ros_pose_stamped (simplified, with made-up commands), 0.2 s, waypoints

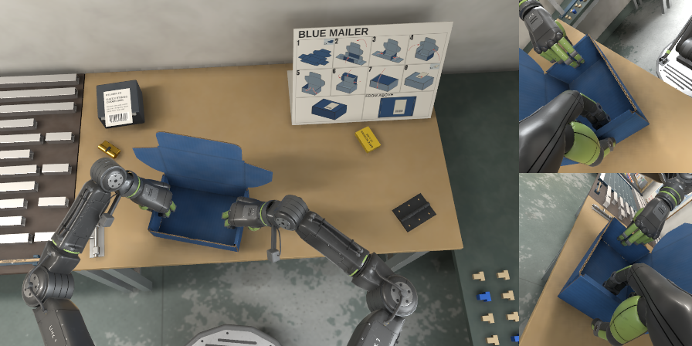R 484 -12 53, 6 7 -100, 11 99 8, 32, tips 15 23 124, 23 70 125, 7 71 125, -10 40 64, -22 39 60. L 505 219 56, 1 13 -99, 9 99 13, 4, tips 14 -36 123, 22 -55 123, 6 -56 122, -10 -41 61, -21 -40 55. Base. Camera 176 -85 1290, 35 3 -94, 8 -100 0
right_pose: {position: {x: 0.4844, y: -0.0116, z: 0.0533}, orientation: {x: 0.056, y: 0.997, z: 0.038, w: 0.028}}
right_gripper: {position: 0.0325}
right_thumb: {thumb_x: 0.0147, thumb_y: 0.0229, thumb_z: 0.1240}
right_index: {index_x: 0.0233, index_y: 0.0700, index_z: 0.1251}
right_middle: {middle_x: 0.0067, middle_y: 0.0708, middle_z: 0.1248}
right_ring: {ring_x: -0.0099, ring_y: 0.0399, ring_z: 0.0644}
right_little: {little_x: -0.0217, little_y: 0.0393, little_z: 0.0596}
left_pose: {position: {x: 0.5045, y: 0.2191, z: 0.0559}, orientation: {x: 0.045, y: 0.997, z: 0.065, w: 0.002}}
left_gripper: {position: 0.0039}
left_thumb: {thumb_x: 0.0143, thumb_y: -0.0365, thumb_z: 0.1230}
left_index: {index_x: 0.0220, index_y: -0.0553, index_z: 0.1229}
left_middle: {middle_x: 0.0058, middle_y: -0.0555, middle_z: 0.1217}
left_ring: {ring_x: -0.0099, ring_y: -0.0406, ring_z: 0.0606}
left_little: {little_x: -0.0209, little_y: -0.0403, little_z: 0.0550}
base: {forward: 0.0000, left: 0.0000, turn_left: 0.000}

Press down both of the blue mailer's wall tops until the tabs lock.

right_pose: {position: {x: 0.4819, y: -0.0116, z: 0.0301}, orientation: {x: 0.052, y: 0.998, z: 0.019, w: 0.000}}
right_gripper: {position: 0.0328}
right_thumb: {thumb_x: 0.0148, thumb_y: 0.0226, thumb_z: 0.1239}
right_ring: {ring_x: -0.0109, ring_y: 0.0448, ring_z: 0.0772}
right_little: {little_x: -0.0214, little_y: 0.0393, little_z: 0.0589}
left_pose: {position: {x: 0.5057, y: 0.2155, z: 0.0576}, orientation: {x: 0.049, y: 0.999, z: -0.001, w: -0.002}}
left_gripper: {position: 0.0000}
left_thumb: {thumb_x: 0.0194, thumb_y: -0.0684, thumb_z: 0.1060}
left_index: {index_x: 0.0214, index_y: -0.0483, index_z: 0.1200}
left_middle: {middle_x: 0.0051, middle_y: -0.0495, middle_z: 0.1191}
left_ring: {ring_x: -0.0099, ring_y: -0.0416, ring_z: 0.0576}
left_little: {little_x: -0.0212, little_y: -0.0408, little_z: 0.0538}
base: {forward: 0.0000, left: -0.0001, turn_left: 0.000}
